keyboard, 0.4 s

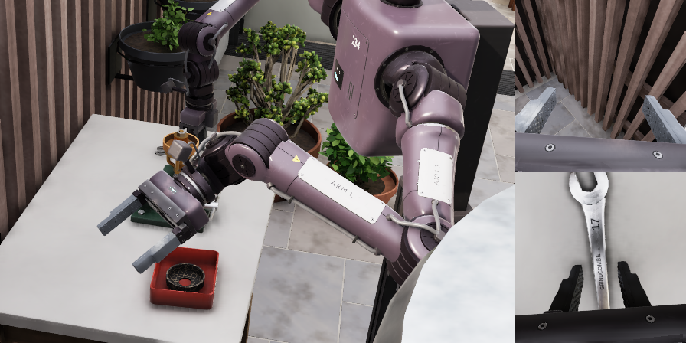R -54 1005 1763, 1 100 0, 37 -1 93, 38. L -130 747 1008, -71 47 -53, -60 0 80, 98. Base. Camera 1839, 5 51 86, 100 -9 0

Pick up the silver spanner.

R> f19 q1 x38
